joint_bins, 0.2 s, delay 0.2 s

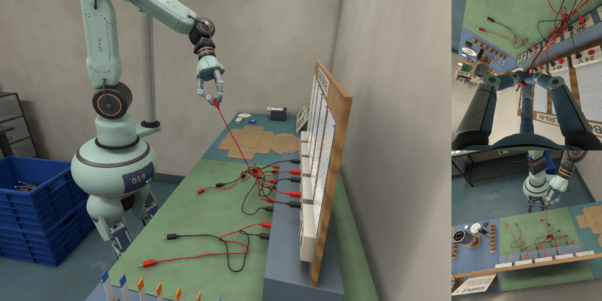R joints -42 -8 124 -47 59 31, 359 129 368, 47 -33 -82, 76 62 19, 3, tips 0 -12 145, 3 2 142, -11 7 146. Torso joints 283. Base. Camera 860 -543 556, -52 75 -40, 82 57 -1

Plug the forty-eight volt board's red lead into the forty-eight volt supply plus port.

128 126 128 129 130 126 19 127 128 129 128 128 128 128 128 128 128 128 128 128
